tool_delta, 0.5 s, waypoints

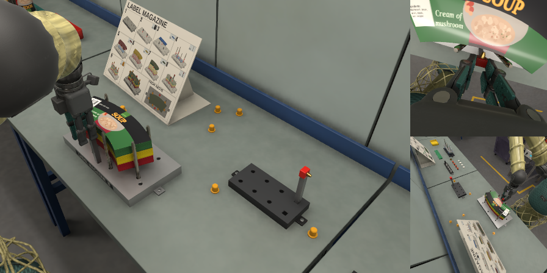R -314 636 746, 1 100 0, 70 -1 -72, 21. Base. Camera 784, 0 65 76, 100 -1 0

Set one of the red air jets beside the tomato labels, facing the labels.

R500500505500498500515 B500500500
